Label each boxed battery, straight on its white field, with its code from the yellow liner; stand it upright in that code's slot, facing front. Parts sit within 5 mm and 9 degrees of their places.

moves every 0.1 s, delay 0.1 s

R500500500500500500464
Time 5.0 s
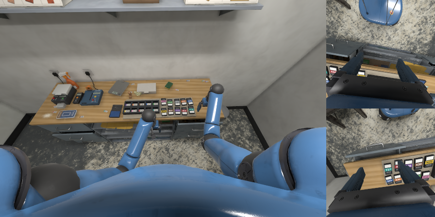C556 R582678368500600500400500494094e564640292 L482684324500600500400500493094e451649255

R500501501501503500500
R499503503502508500500
R498508505504517501500
R497514508507528502500
R496517510509535503500
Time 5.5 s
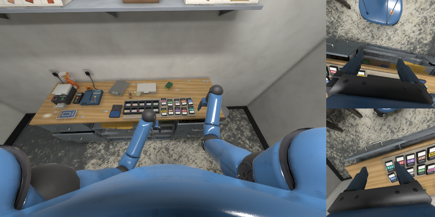C556 R582681369500600505401499513068e564640291 L482684324500600500400500493094e451649255

R496518512509537504500
R496518512509538506500
R496519512510539508500
R496518512510539509500
R496518512509538511500
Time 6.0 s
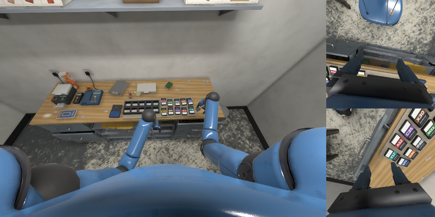C556 R580691376499597523435482574058e563643286 L482684324500600500400500493094e451649255

R496518512509538512500
R496518512509538513500
R495518512510537514500
R496517512510536516500
R496517511509535518500
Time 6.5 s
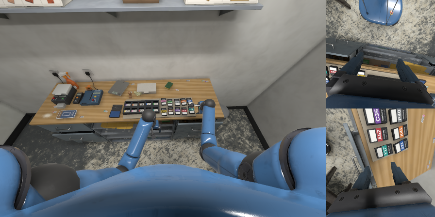C556 R577702383498591541506459591058e561644281 L482684324500600500400500493094e451649255

R496518511509535519500
R496518512509534520500
R496517512509534521500
R497517512508533522500
R496517511509531524500
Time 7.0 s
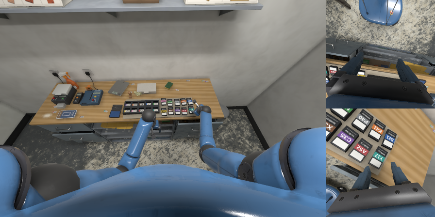C556 R575712390497582557574463557058e561645280 L482684325500600500400500493094e451649255

R496516511509530524500
R497516510508528524500
R498512508506521520500
R498508505504514513500
R499504503502508507500
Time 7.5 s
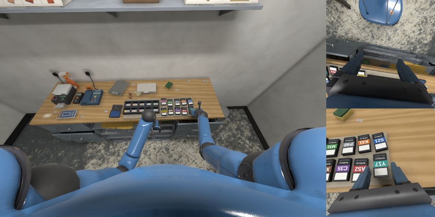C556 R573720395496572570599496510058e561644283 L482684324500600500400500493094e451649255

hold
hold
hold
R499502500
R499505500
R499509501500499500500
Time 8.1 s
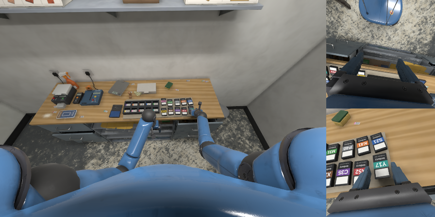C556 R573721396496571571600500505058e561643284 L482684325500600500400500493094e451649255

R499511502
R500510501
R500508500
R500505500
R500503499
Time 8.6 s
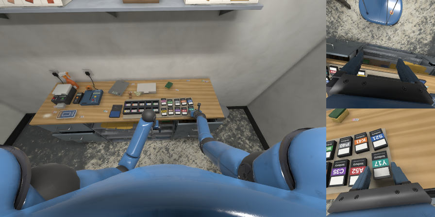C556 R573727396495571571600500506058e562642288 L482684324500600500400500493094e451649254

hold
R500500500
hold
R500500500
hold
R500501500
R500502500
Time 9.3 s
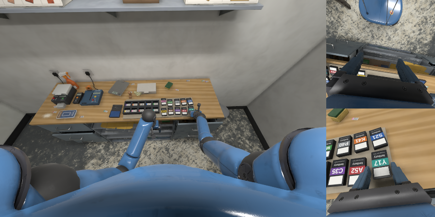C556 R572727396495571570600500506058e562641289 L482684324500600500400500493094e451649255

R500503500
R500503500
R500503500
R500503500
R500503499
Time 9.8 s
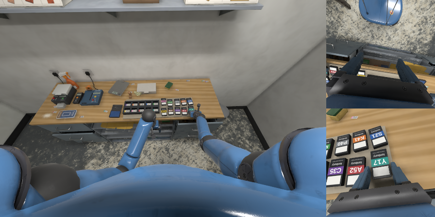C556 R573729396496571571600500506058e563640291 L482684324500600500400500493094e451649255

R500503499
hold
hold
hold
R500500500
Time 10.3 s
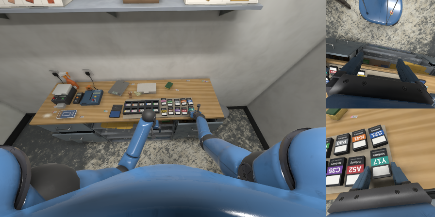C556 R573730396496571571600500506058e563640292 L482684325500600500400500493094e452649255

hold
R500499500
R500498500
R500498501500500500493
hold
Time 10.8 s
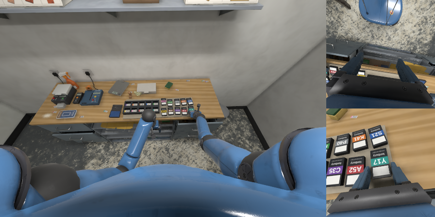C556 R573729396496571570600500506058e563640292 L482684324500600500400500493094e451649255

hold
hold
R500500499500500500493
hold
hold
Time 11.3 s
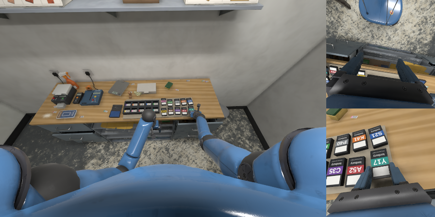C556 R573729396496571570600500506051e563640292 L482684324500600500400500493094e451649255

R500500500500500500493
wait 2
R500495500
R500488500
R499478500
R499469500
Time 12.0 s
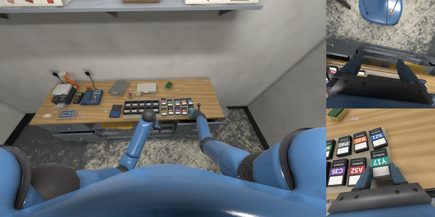C556 R572726396496571570600500506051e562641289 L482684324500600500400500493094e451649254

R500466499
R500467500
R500476500
R500486500
R500494501
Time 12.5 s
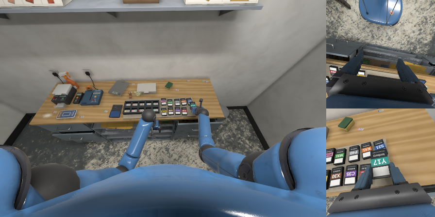C556 R572710396496571570600500506051e560645280 L482684325500600500400500493094e451649255

R500497501
R500499500
hold
R500499500500499499500 L498499500
R498494500501496495500 L492497501503499500500
R496487501501492490500 L482494503505497501500
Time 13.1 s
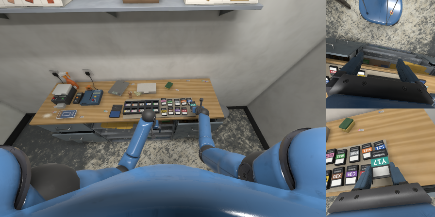C556 R572709396496571570600500506051e560645279 L482684325500600500400500493094e451649255

R493478501500484481500 L466489505506494503500
R490469502500477473500 L451485508508492504500
R488463502499474469500 L442483508508491505500
R488461502499472467500 L439481509507491506500
R489461503498471467500 L439481509508491506500
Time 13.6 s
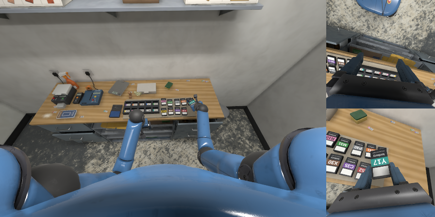C556 R568696397501571570584462538051e558646277 L461677328494599512402496481094e448649249

R489462503497471467500 L439481510509490505500
R489461503497472467500 L439481510510490505500
R488461503497472467500 L439480510510491505500
R488461503496471467500 L439480509510491504500
R488462503495471467500 L438480509511491504500
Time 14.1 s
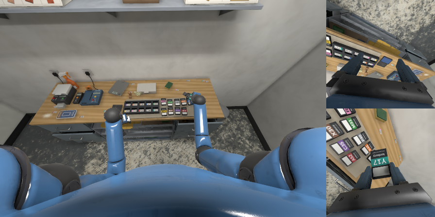C556 R562674398509572569515430570051e555645279 L427667332482595526407493463094e447649248

R488461503494471467500 L438480510511491504500
R489461503493471467500 L439480510511491503500
R489461503493471467500 L441480510511492503500
R488462503492472467500 L446482509510493503500
R489463502492473468500 L460487506508494502500
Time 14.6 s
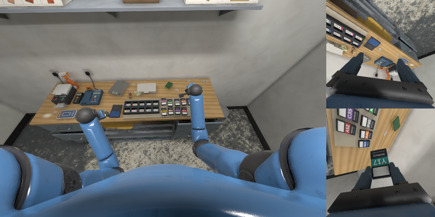C556 R555653400516571568437455563051e552643286 L394656337472587541415497448094e443649254

R490465502492475471500 L475491504505496501500
R492474501494481479500 L489495502503498501500
R496484501496488487500
R499493500498495494500
R500498500
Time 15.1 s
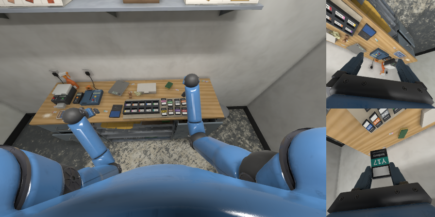C556 R551637400522571567406496535051e549639295 L382652339468583546418500442094e439648257

L500500500
hold
hold
B502500500
B506501500
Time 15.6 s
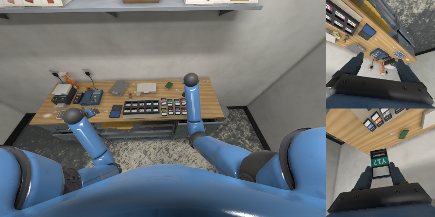C556 R550636401523571567405500533051e548638295 L382652339467582546418500442094e439648257

B512501499
B516502499
B520502499
B524503499
B527503499
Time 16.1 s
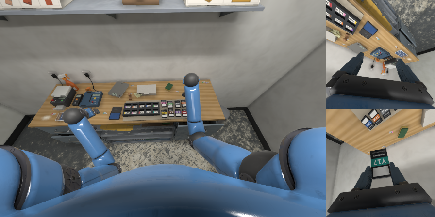C556 R550636401523571567405500533051e548638296 L382652339467582547418500442094e439648258

B529503499
B531503499
B533504499
B535504499
B536504498
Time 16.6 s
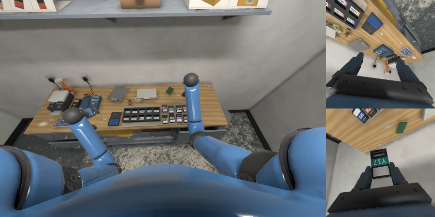C556 R550636401523571567405500533051e548638295 L382652339467582546418500442094e439648258

B535504498
B534504499
B533504499
B532504499
B529503499
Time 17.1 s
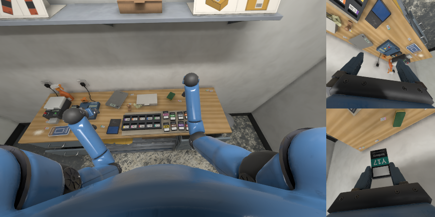C556 R551637400523571567405500533051e548638295 L382652339467582546418500442094e439648257

B526503499
B523502499
B519502499
B515502499
B511501499
